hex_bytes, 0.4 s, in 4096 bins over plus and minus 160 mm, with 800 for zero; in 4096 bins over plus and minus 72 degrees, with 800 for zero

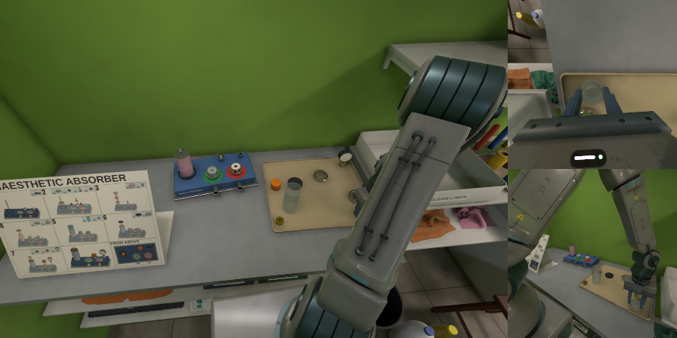R 376 689 438, 0 100 1, -98 0 -19, 39. Base. Camera 723, 0 73 68, 100 0 0

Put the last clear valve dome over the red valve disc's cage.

66DA7D5757FF8067F9FFE800800800
